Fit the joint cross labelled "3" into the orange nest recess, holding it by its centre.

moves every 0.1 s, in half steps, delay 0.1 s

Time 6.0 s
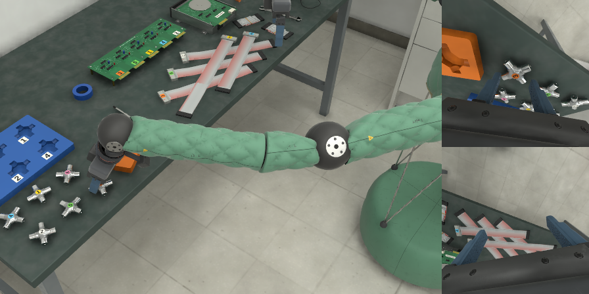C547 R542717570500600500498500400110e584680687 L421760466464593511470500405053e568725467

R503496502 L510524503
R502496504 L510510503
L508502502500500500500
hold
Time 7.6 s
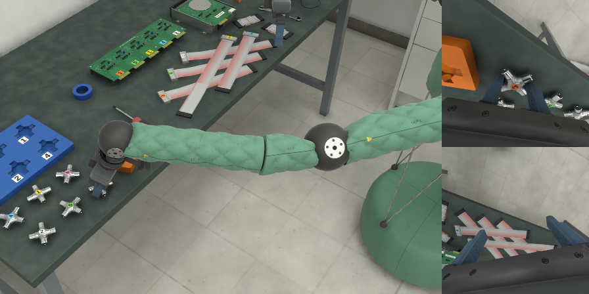C547 R541717570500600500498500400110e584680687 L422766466464593511471500404041e568728467

hold
hold
L507496504
L507492504500496500500
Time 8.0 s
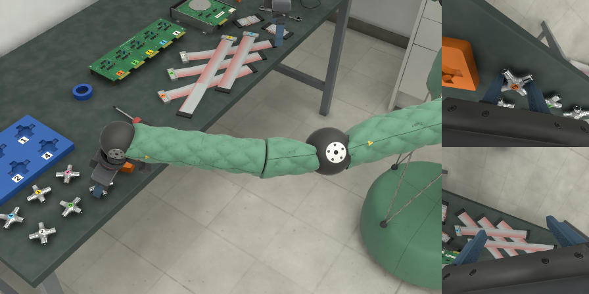C547 R541716570500600500498500400110e584680688 L422766466464593511471500404041e568729466

L512478503500484496500
L519460504500470493500
L524444514501464491500
L529442526501462491500e489466526
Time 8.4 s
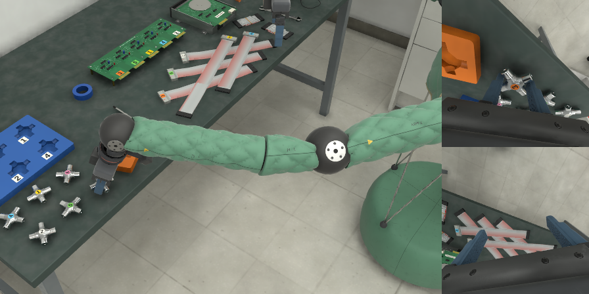C547 R541717570500600500498500400110e584680688 L423761466466594506486501401041e568728466

L527456546501462491500
R502498501 L523476557502462489500
L519490567503462490500
L520494569501462491500
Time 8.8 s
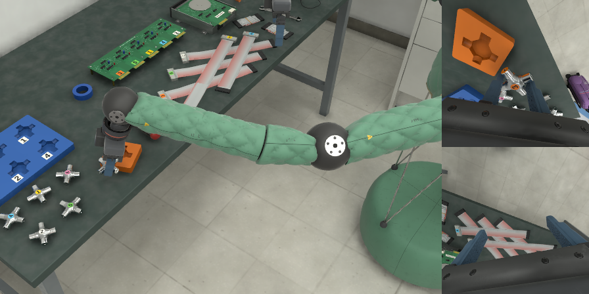C547 R541717570500600500498500400110e584680688 L427754476473596498514502401041e568726468

L520498565501462491500
L520500565502464489500
L520508553502462489500
L518512541502466492500
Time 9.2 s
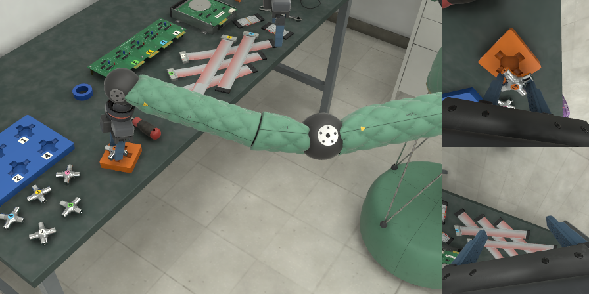C547 R541717570500600500498500400110e584680687 L431755489481598492541501409041e566726476

L513508521500478496500
hold
hold
L507496500
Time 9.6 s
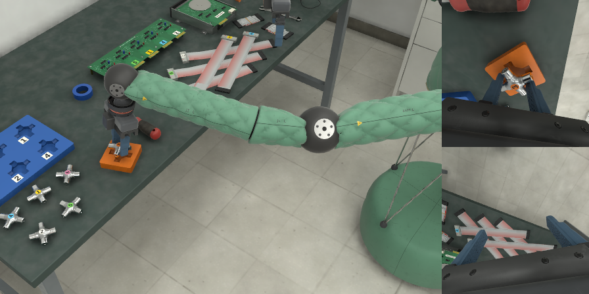C547 R541717570500600500498500400110e584680687 L432757493485598490553499415041e564726481

hold
hold
L504502500504500498500
L506510501
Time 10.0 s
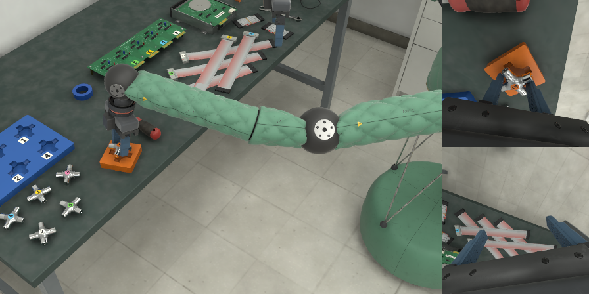C547 R541717571500600500498500400110e584680688 L432758493485598490552500415041e565726481

L506512501
L506512501500500500500
L506506501
L506504501
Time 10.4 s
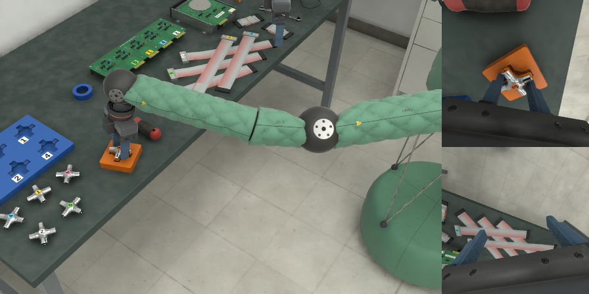C547 R541717570500600500498500400110e584680687 L432761493487599492553500415041e564726482

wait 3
L507500500500500500510
L507500500500500500507
hold
hold
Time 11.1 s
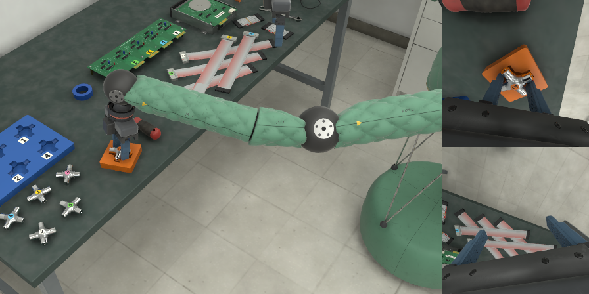C547 R541717570500600500498500400110e584680687 L432761493487599492553500415041e564727482

hold
hold
hold
hold
L507484500500500500540
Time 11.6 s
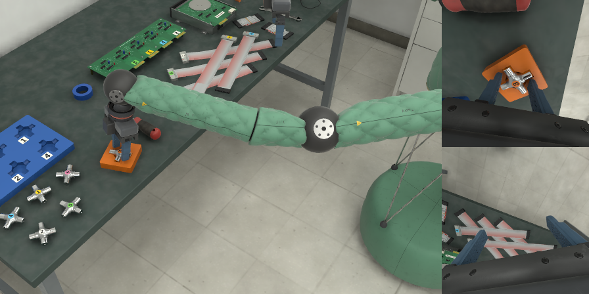C547 R541717570500600500498500400110e584680687 L432761493487599492553500415048e564727482

L509456501500500500540
L519428504502500501540
L531414506502500501534
L538416506e499474490
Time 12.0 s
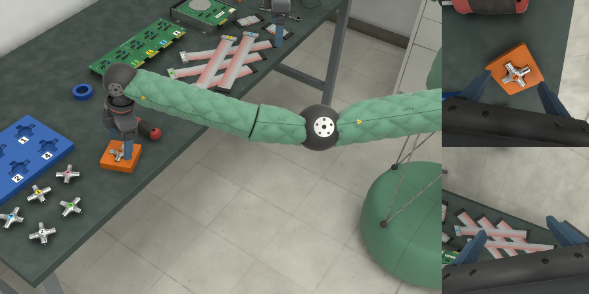C547 R541717570500600500498500400110e584680687 L434752493486599492553500415104e565725479

L541420510
L534440506
L518474506
hold
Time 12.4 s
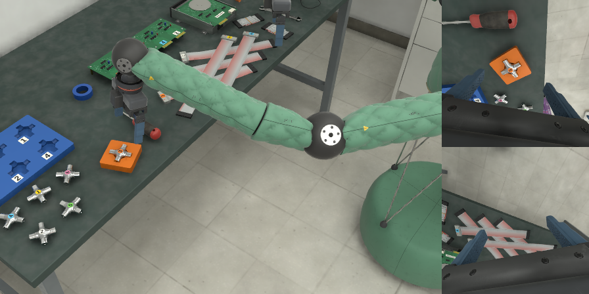C547 R542716570500600500498500400110e584680688 L440738495486599492552501415110e566723473

hold
L504496500
hold
hold
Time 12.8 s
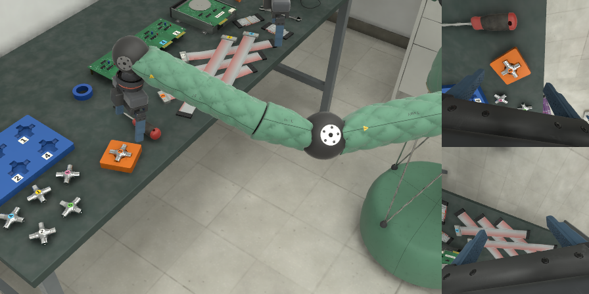C547 R541717570500600500498500400110e584680687 L440738495487599492553501415110e566723473

hold
hold
hold
hold
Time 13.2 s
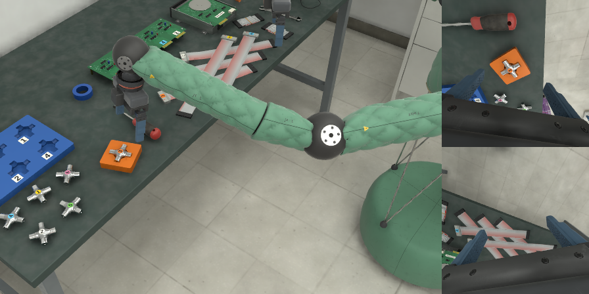C547 R541717570500600500498500400110e584680687 L441738495487599492553501415110e566723473

L504496500
hold
hold
hold
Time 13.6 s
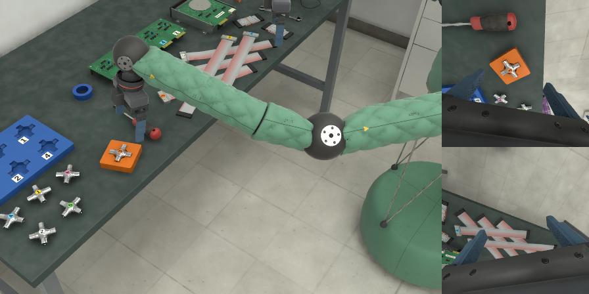C547 R541717570500600500498500400110e584680687 L441738495487599492553501415110e566723473

done
